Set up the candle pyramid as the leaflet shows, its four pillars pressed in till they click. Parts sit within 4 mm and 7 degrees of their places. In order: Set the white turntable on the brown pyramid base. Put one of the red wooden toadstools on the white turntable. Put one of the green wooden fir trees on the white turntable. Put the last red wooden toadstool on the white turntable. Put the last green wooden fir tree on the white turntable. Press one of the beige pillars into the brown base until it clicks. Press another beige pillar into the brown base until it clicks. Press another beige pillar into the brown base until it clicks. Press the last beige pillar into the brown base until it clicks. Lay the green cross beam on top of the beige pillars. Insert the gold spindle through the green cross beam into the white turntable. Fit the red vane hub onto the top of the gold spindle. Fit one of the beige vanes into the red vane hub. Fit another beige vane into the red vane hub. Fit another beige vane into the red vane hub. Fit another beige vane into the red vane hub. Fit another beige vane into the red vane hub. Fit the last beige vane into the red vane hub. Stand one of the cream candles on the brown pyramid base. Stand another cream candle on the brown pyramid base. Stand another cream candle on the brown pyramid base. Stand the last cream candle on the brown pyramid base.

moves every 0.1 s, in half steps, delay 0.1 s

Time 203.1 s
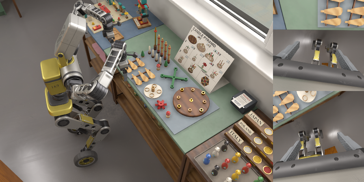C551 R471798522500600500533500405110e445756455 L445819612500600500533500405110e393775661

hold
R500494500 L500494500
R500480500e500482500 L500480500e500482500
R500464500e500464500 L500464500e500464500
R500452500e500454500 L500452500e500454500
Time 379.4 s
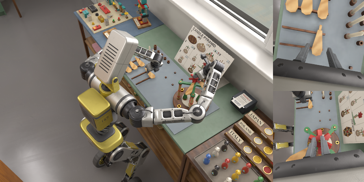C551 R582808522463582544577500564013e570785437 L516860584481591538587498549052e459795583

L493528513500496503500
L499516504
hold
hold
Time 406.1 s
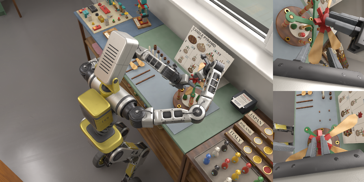C551 R582808522463582544577500564013e569785437 L570809502564576516575443467052e488773546

L450496532500490506500e478484537
L443514554500486508500e474494547
L441530571499482513500e470506555
L441540579499480516500e468512557
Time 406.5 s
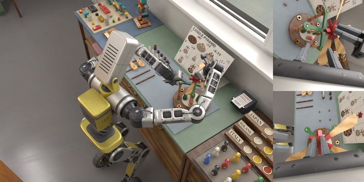C551 R582808522463582544577500564013e569785437 L559809510558579520581447474052e484771554

L440544581500480514500e463516559
L437544581500480514500e460514556
L437544581500480514500e458514553
L440542581500480514500e456514549
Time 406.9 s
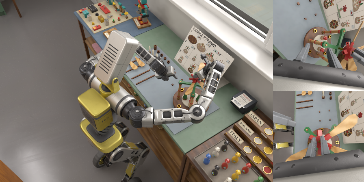C551 R582808522463582544577500564013e569785437 L546818527547584528588455486052e476773567

L440544581500480514500e455520548
L438544582500480514500e450518547
L438542582500480514500e449516542
L437542581500480514500e444516541
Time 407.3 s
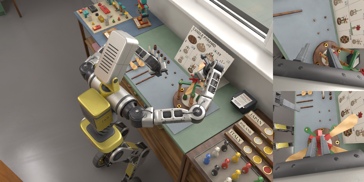C551 R582808522463582544577500564013e569785437 L533827545534588534593464500052e466777577

L438542579500480514500e447518535
L438542579500480514500e443516534
L438542579500480514500
L438542579500480514500
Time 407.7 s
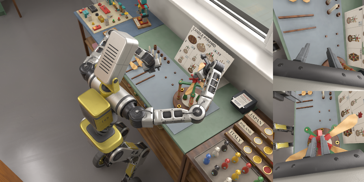C551 R582808522463582544577500564013e569785437 L519836562520590538596474514052e454781586

L438542579500480514500
L438542579500480514500
L437542581500480514500e445512517
L438540579499480513500e449506513
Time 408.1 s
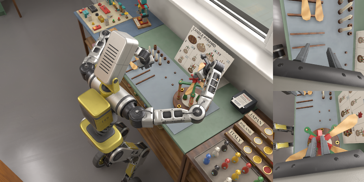C551 R582808522463582544577500564013e569785437 L506845579504592540595484528052e442785591

L437540578499480513500
L437540578500480514500
L438540577500480514500
L442542572502482513500
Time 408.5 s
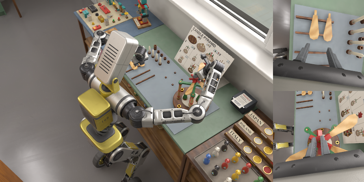C551 R582808522463582544577500564013e569785437 L493854596489591539591493542052e431788593

L448544566500484511500
L459542552500488508500
L470536538500492506500e494510500
L484528520502494504500e500502500
